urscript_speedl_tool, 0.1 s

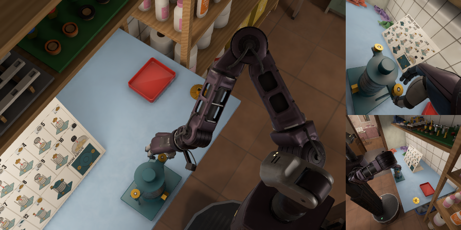R -27 1125 366, 1 100 0, -99 1 11, 35, tips 13 15 104, 20 63 105, 5 63 105, -8 34 55, -18 33 50. Base. Camera 1305, 1 91 41, 100 -1 0

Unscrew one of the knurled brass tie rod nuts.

speedl(in_tool([0.000, -0.001, 0.022, 0.00, 0.00, 0.00]), a=5)
rq_move(143)
set_thumb([0.000, 0.000, 0.000])
set_index([0.000, 0.000, 0.000])
set_middle([0.000, 0.000, 0.000])
set_ring([0.000, 0.000, 0.000])
set_little([0.000, 0.000, 0.000])
set_base([0.000, 0.000, 0.00])
